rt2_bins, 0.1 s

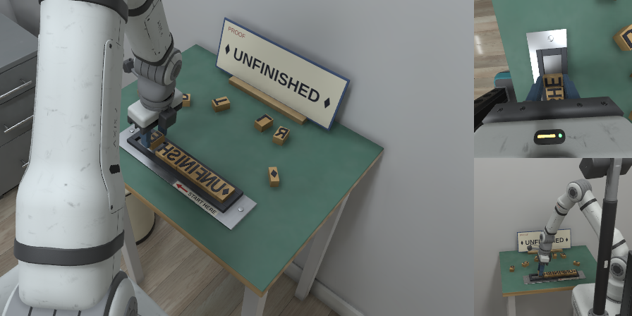R 437 336 47, -1 18 -98, 100 3 0, 39. Camera 36 -217 745, 52 41 -75, 66 -75 5

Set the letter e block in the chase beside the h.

0 128 125 127 128 128 128 186
